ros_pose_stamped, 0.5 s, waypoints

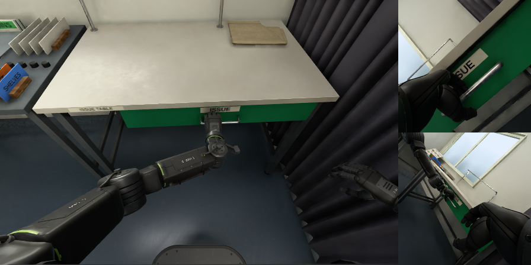R 324 -393 760, 43 27 -86, 66 55 50, 34, tips 13 16 104, 17 63 106, 3 63 105, -10 63 102, -23 64 92. L 618 -69 673, 68 0 -73, -73 0 -68, 37, tips 12 -12 104, 18 -63 105, 3 -59 104, -11 -61 102, -23 -65 92. Base. Head 0 53. Camera 127 -2 1254, 60 0 -80, 0 -100 0
right_pose: {position: {x: 0.3241, y: -0.3935, z: 0.7604}, orientation: {x: 0.418, y: 0.870, z: 0.223, w: 0.140}}
right_gripper: {position: 0.0345}
right_thumb: {thumb_x: 0.0126, thumb_y: 0.0156, thumb_z: 0.1045}
right_index: {index_x: 0.0175, index_y: 0.0626, index_z: 0.1055}
right_middle: {middle_x: 0.0033, middle_y: 0.0628, middle_z: 0.1051}
right_ring: {ring_x: -0.0102, ring_y: 0.0629, ring_z: 0.1022}
right_little: {little_x: -0.0229, little_y: 0.0641, little_z: 0.0921}
left_pose: {position: {x: 0.6177, y: -0.0688, z: 0.6733}, orientation: {x: -0.658, y: 0.658, z: -0.259, w: 0.260}}
left_gripper: {position: 0.0366}
left_thumb: {thumb_x: 0.0124, thumb_y: -0.0117, thumb_z: 0.1042}
left_index: {index_x: 0.0177, index_y: -0.0625, index_z: 0.1052}
left_middle: {middle_x: 0.0034, middle_y: -0.0594, middle_z: 0.1042}
left_ring: {ring_x: -0.0113, ring_y: -0.0613, ring_z: 0.1022}
left_little: {little_x: -0.0230, little_y: -0.0652, little_z: 0.0921}
base: {forward: 0.0000, left: 0.0000, turn_left: 0.000}
head: {pan: -0.001, tilt: 0.921}

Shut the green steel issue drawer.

right_pose: {position: {x: 0.3242, y: -0.3934, z: 0.7605}, orientation: {x: 0.418, y: 0.870, z: 0.222, w: 0.139}}
right_gripper: {position: 0.0343}
right_thumb: {thumb_x: 0.0128, thumb_y: 0.0158, thumb_z: 0.1052}
right_middle: {middle_x: 0.0033, middle_y: 0.0625, middle_z: 0.1058}
right_little: {little_x: -0.0229, little_y: 0.0640, little_z: 0.0921}
left_pose: {position: {x: 0.6090, y: -0.0682, z: 0.6816}, orientation: {x: -0.658, y: 0.658, z: -0.259, w: 0.260}}
left_gripper: {position: 0.0427}
left_thumb: {thumb_x: 0.0124, thumb_y: -0.0124, thumb_z: 0.1043}
left_index: {index_x: 0.0179, index_y: -0.0658, index_z: 0.1051}
left_middle: {middle_x: 0.0034, middle_y: -0.0699, middle_z: 0.1057}
left_ring: {ring_x: -0.0105, ring_y: -0.0667, ring_z: 0.1023}
left_little: {little_x: -0.0233, little_y: -0.0687, little_z: 0.0922}
base: {forward: 0.0000, left: -0.0001, turn_left: 0.000}
